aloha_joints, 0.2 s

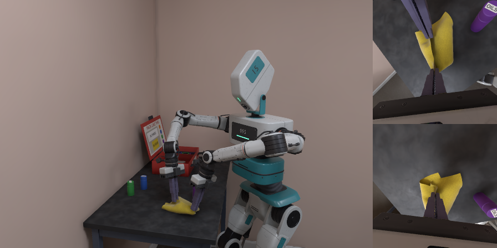R joints 101 18 -117 78 -65 60 124, 525 -40 47, 0 22 -98, -95 -30 -7, 3. L joints 104 31 -116 107 -95 56 4, 483 82 51, 23 -17 -96, -94 -30 -17, 3. Torso joints 324. Base. Camera 1053 1092 669, -45 -87 -19, -89 46 0
[1.817, 0.540, -2.033, 1.867, -1.658, 0.970, 0.065, 0.03, 1.767, 0.307, -2.042, 1.365, -1.142, 1.041, 2.159, 0.02, 0.324, 0.000, 0.000, 0.000]

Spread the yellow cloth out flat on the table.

[1.799, 0.567, -2.057, 1.863, -1.649, 0.943, 0.031, 0.00, 1.788, 0.246, -2.069, 1.374, -1.176, 1.037, 2.244, 0.04, 0.323, 0.000, 0.000, 0.000]
